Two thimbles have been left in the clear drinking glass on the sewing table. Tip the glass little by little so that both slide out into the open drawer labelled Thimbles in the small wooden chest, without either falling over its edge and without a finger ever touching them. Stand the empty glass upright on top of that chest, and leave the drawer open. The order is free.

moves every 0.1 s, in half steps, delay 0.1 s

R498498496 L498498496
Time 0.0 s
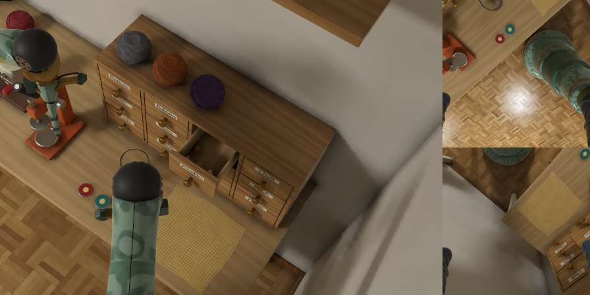C561 R484701321500600500480500598083t500451596i500549597e478668258 L439707381500600500520500402083t500550596i500451597e385692398

R498502496e502512504 L498502496
R498512498e506536506 L498512498e502512500
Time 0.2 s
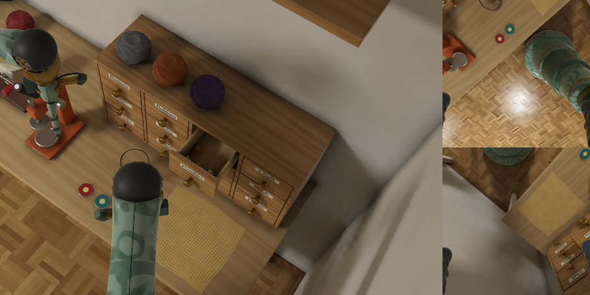C561 R484701321500600500480500598083t500450596i500549597e478669259 L439708381500600500520500402083t500550596i500451597e385693398

R498526498e510558508 L498526498e502526500
R498540496e510568508 L498538498e500536500
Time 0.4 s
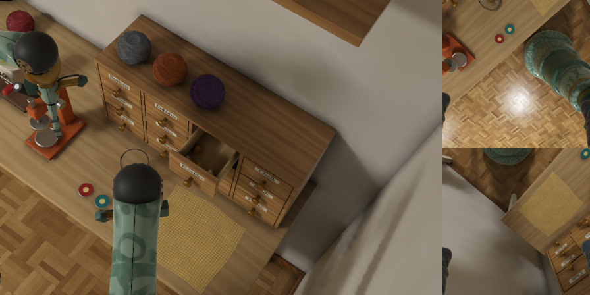C561 R484704321500600500480500598083t500450596i500549597e479675259 L439711381500600500520500402083t500550596i500451597e385695398

R498550496e508574506 L498548496e498542500
R496552496e508572508 L496552496e498546500
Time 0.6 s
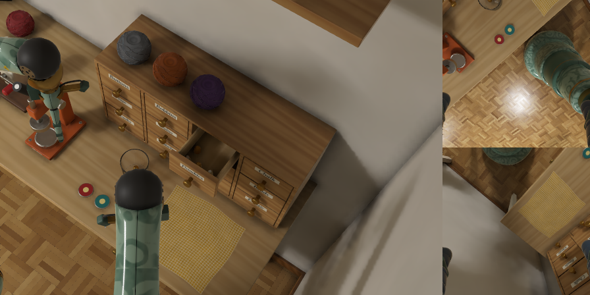C561 R485709321500600500480500598083t500450596i500549597e480682260 L439716381500600500520500402083t500550596i500451597e385700398

R496542496e504560508 L498542496e500542500
R498540498e504556508 L498540496e502540500
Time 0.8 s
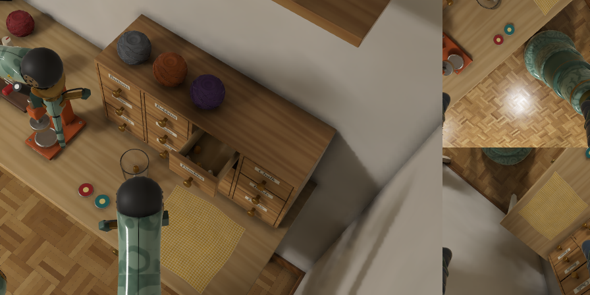C561 R484714321500600500480500598083t500450596i500549597e481689260 L439721381500600500520500402083t500550596i500451597e385705398

R498538498e504554508 L498538496e502538500
R498532498e502544506 L498530498e502532500
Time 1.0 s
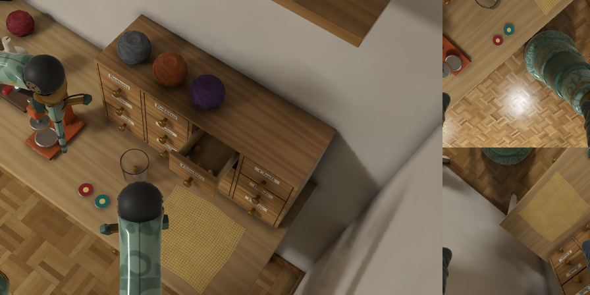C561 R484719321500600500480500598083t500450596i500549597e481695261 L439725381500600500520500402083t500550596i500451597e385709398

R498534496e502544504 L498532498e502532500
R498536496e502550506 L498536496e502538500
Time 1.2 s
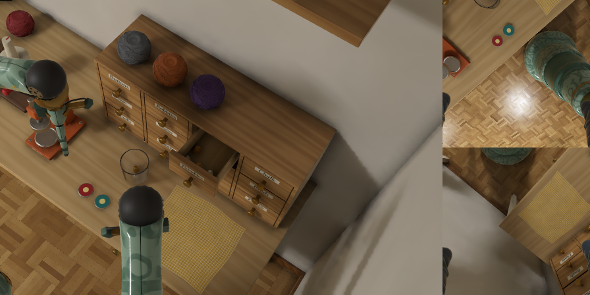C561 R484722321500600500480500598083t500450596i500549597e481699261 L439729381500600500520500402083t500550596i500451597e385713398

R498540496e504554508 L498538496e502540500
R498534498e502548506 L498534498e502536500
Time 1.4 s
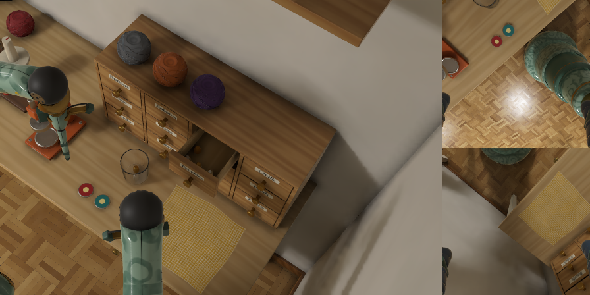C561 R485727321500600500480500598083t500450596i500549597e482705261 L439733381500600500520500402083t500550596i500451597e385717398

R496532498e502544506 L498532498e502532500
R496530496e502544506 L496532496e502532500
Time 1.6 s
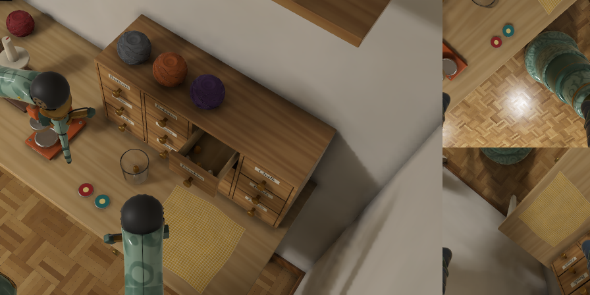C561 R484730321500600500480500598083t500450596i500549597e482710262 L439737381500600500520500402083t500550596i500451597e385721398

R498532496e502548508 L498530496e502532502
R498526496e502546510 L498526498e506534502
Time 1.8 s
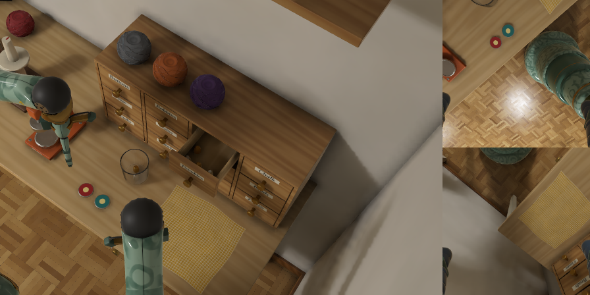C561 R484734321500600500480500598083t500450596i500549597e482715262 L439740381500600500520500402083t500550596i500451597e385724398

R498514498e500532510 L498514498e506524502
R496502498
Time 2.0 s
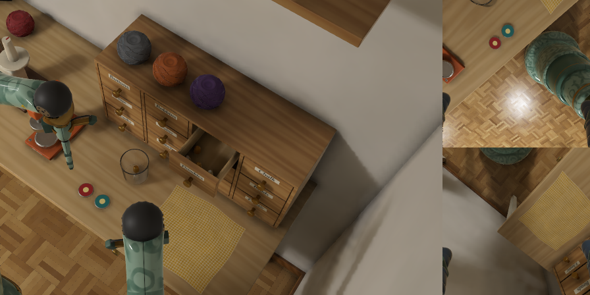C561 R484736321500600500480500598083t500450596i500549597e483719263 L439742381500600500520500402083t500550596i500451597e385727398

hold
hold
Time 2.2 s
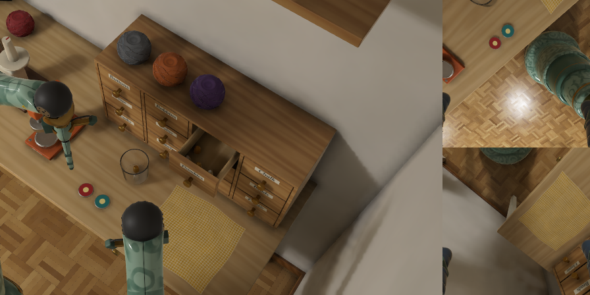C561 R484735321500600500480500598083t500450596i500549597e483719263 L439742381500600500520500402083t500550596i500451597e385727398

hold
L498502498
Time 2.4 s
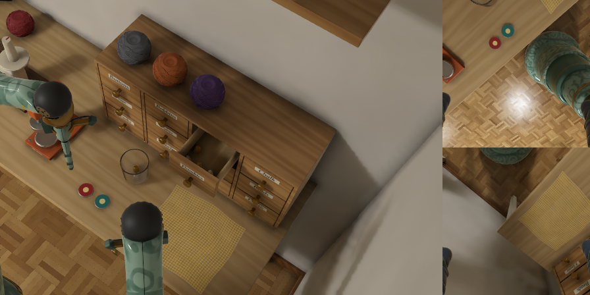C561 R484735321500600500480500598083t500450596i500549597e483719263 L439742381500600500520500402083t500550596i500451597e385727398

L504516504502500494500
L508532512504500486500
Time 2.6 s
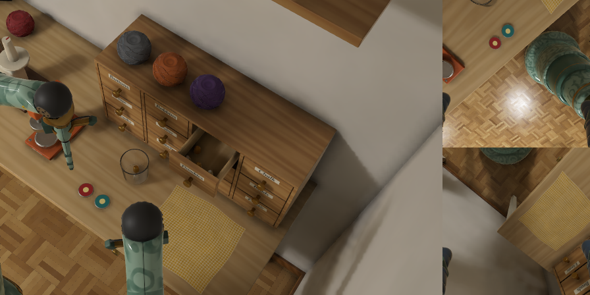C561 R484736321500600500480500598083t500450596i500549597e483719263 L439744381501600500520500402083t500550596i500451597e385728398

L513548520507500478500
L515560528509502472500
